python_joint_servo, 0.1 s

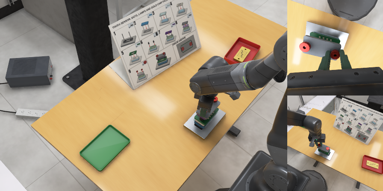R joints 2 24 112 0 44 -24, 400 -76 896, 0 0 -100, -37 93 0, 23. Torso joints 421. Base. Camera 133 565 1863, 40 -45 -80, -75 -66 0
arm.servo_j([0.034, 0.422, 1.958, 0.003, 0.764, -0.417])
arm.gripper.move(0.023)
torso.move(0.421)
base.move(0.000, 0.000, 0.000)

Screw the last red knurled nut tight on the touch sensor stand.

arm.servo_j([0.035, 0.423, 1.957, 0.005, 0.763, 0.096])
arm.gripper.move(0.020)
